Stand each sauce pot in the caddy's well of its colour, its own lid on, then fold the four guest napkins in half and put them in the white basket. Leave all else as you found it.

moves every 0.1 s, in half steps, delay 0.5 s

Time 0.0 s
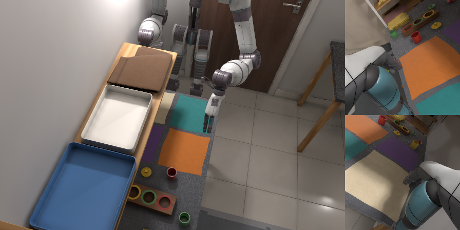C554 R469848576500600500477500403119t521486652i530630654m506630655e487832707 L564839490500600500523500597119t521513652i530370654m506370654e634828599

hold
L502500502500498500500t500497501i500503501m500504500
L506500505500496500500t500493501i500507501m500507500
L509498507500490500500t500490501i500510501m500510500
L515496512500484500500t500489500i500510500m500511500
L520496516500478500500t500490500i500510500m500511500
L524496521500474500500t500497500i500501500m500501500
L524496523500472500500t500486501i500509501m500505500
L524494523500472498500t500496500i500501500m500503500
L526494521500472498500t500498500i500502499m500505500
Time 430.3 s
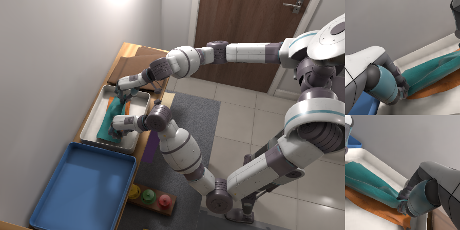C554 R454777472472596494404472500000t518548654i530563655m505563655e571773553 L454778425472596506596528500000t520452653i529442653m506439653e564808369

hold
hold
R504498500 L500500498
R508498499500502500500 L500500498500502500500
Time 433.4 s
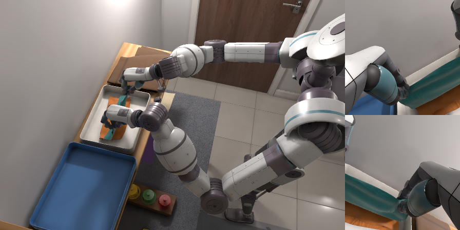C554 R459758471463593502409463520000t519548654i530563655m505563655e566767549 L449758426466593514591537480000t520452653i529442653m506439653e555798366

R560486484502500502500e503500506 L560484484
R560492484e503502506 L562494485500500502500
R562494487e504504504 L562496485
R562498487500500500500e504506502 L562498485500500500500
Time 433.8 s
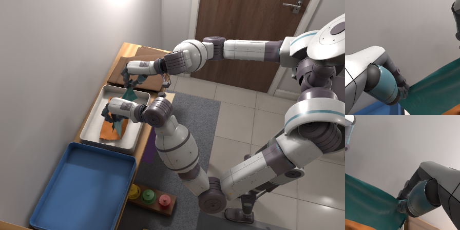C554 R463746471458591504412458520000t519548654i530563655m505563655e564762550 L453746425460590516588542479000t520452653i529442653m506439653e553795365

R562498487e502506500 L562498485
R562504487e502508498 L560504486
R560510488e504510498 L557510490
R555522496500500496500e510516503 L555522494499500494500
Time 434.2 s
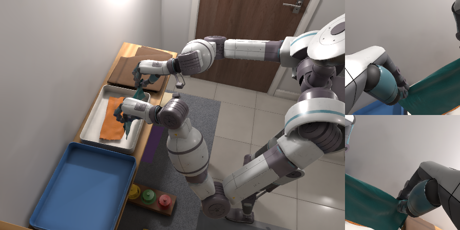C554 R476742467455589504413455520000t519548654i530563655m505563655e565763552 L465742422457589516587545480000t520452653i529442653m506439653e558798360

R550534501499502492500e513522505 L550534501499500492500
R546542507499502490500 L546542507499500492500
R541544508499500492500 L541544508497500492500
R539548508499500490500 L539550508497500490500
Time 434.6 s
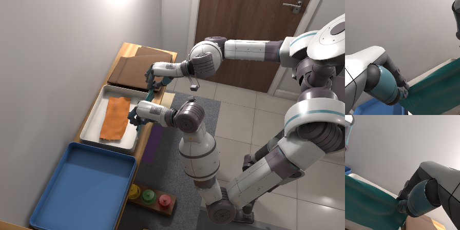C554 R489742465454589504413454520000t519548654i530563655m505563655e566765552 L479742419457589516586546480000t520452653i529442653m506439653e563801356

R535544510499500490500 L535546510497500490500
R521528506 L521528506
hold
hold
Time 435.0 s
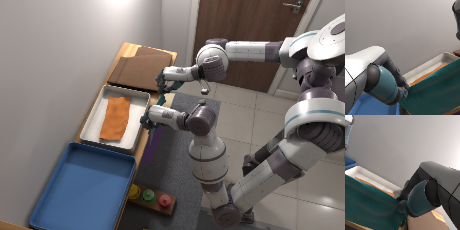C554 R499747464457590504412457521000t519548654i530563655m505563655e569769554 L489747419459590516588543480000t520452653i529442653m506439653e569806354

hold
hold
R500500500 L500500500
hold
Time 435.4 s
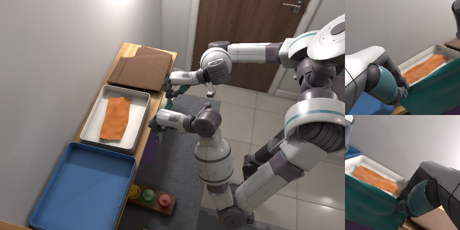C554 R508757466463593503410463521000t519548654i530563655m505563655e574776556 L497757421465593514590537479000t520452653i529442653m506439653e575810353

hold
hold
R513522505498500496500 L512522503498500496500
R525544511497500494500e526524519 L525544509499500492500
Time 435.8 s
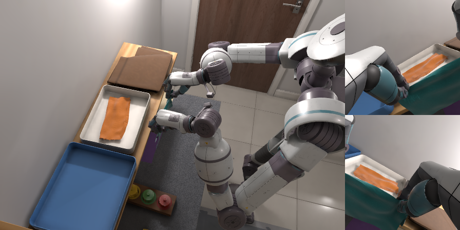C554 R508757466463593503409463521000t519548654i530563655m505563655e574775556 L497757420465593514590537479000t520452653i529442653m506439653e575810353

R529556513497500492500 L531556513499500492500
R529554515499500492500 L529554515497500492500
R525556515499500490500 L525556515497500490500
R521558514497500490500 L521558514497500490500
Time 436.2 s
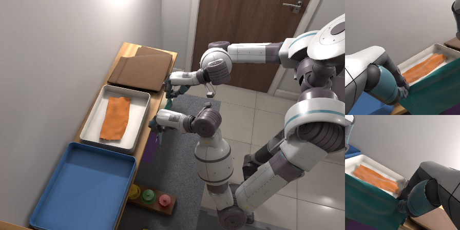C554 R508757466463593503409463521000t519548654i530563655m505563655e574775556 L497757421465593514590537479000t520452653i529442653m506439653e575810353

R519558514497500490500e536526522 L519558514497500490500
R521558514497500490500e536522522 L519558514497500492500
R520556516499500490500 L521558514499500492500
R522556516499500492500 L522558516499500490500
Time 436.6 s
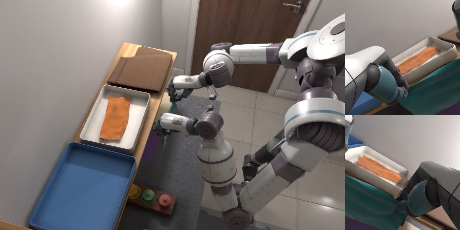C554 R514768469468595501408468522000t519548654i530563655m505563655e580782559 L503768423471595513592531478000t520452653i529442653m506439653e582815353

R523556515497500492500 L523556515497500490500
R525556515497500490500 L523554515497500492500
R526554517497500490500e540516522 L526556517497500492500
R528554517499500490500 L528554517497500490500
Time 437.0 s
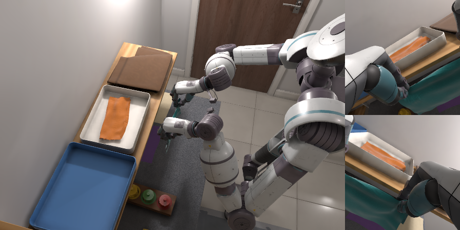C554 R518781472475597500406476522000t519548654i530564655m505563655e588787564 L508780426478597511594524478000t520452653i529442653m506439653e589819353

R530554517499500490500 L530552517497500490500
R530554519497500490500 L530552517499500490500
R530552517497500490500 L530552517499500490500
R532550518497500492500 L530550517497500492500
